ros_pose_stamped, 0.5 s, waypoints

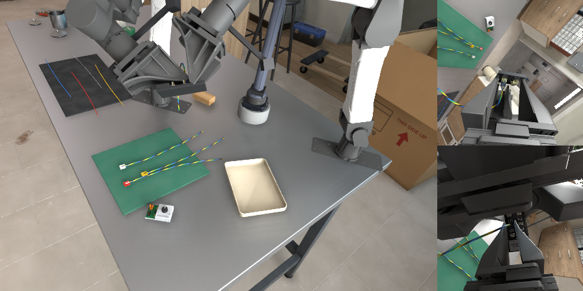R 298 -109 259, 28 88 -38, 65 12 75, 17. L 306 -79 261, 74 -33 -59, 65 12 75, 44. Camera 736 92 533, -71 -19 -68, -33 94 9
right_pose: {position: {x: 0.2979, y: -0.1092, z: 0.2594}, orientation: {x: -0.372, y: -0.743, z: -0.550, w: 0.085}}
right_gripper: {position: 0.0171}
left_pose: {position: {x: 0.3056, y: -0.0787, z: 0.2613}, orientation: {x: 0.642, y: 0.619, z: 0.172, w: 0.419}}
left_gripper: {position: 0.0437}

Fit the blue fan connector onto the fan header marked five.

right_pose: {position: {x: 0.2983, y: -0.1174, z: 0.2596}, orientation: {x: -0.372, y: -0.743, z: -0.550, w: 0.086}}
left_pose: {position: {x: 0.3056, y: -0.0788, z: 0.2614}, orientation: {x: 0.642, y: 0.619, z: 0.171, w: 0.420}}
left_gripper: {position: 0.0337}
